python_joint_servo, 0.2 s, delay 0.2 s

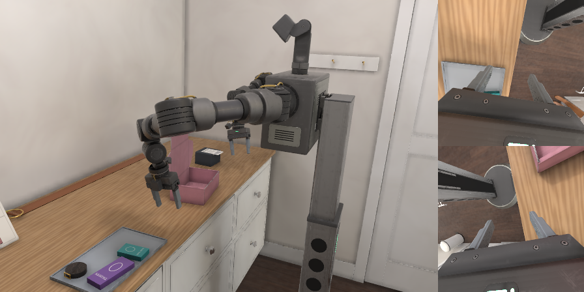R joints 88 49 -107 124 -65 8 76, 360 -244 160, -25 26 -93, 97 0 -26, 76. L joints 91 66 -112 111 -70 7 42, 383 416 141, -17 -17 -97, -99 5 16, 76. Torso joints 874. Base. Camera -240 1421 708, 38 -88 -28, -91 -41 4
right.servo_j([1.543, 0.852, -1.866, 2.163, -1.133, 0.133, 1.320])
right.gripper.move(0.076)
left.servo_j([1.589, 1.151, -1.950, 1.937, -1.229, 0.120, 0.729])
left.gripper.move(0.076)
torso.move(0.874)
base.move(0.000, 0.000, 0.000)

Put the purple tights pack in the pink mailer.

right.servo_j([1.544, 0.852, -1.866, 2.162, -1.134, 0.134, 1.319])
left.servo_j([1.588, 1.239, -1.962, 1.740, -1.252, 0.100, 0.421])
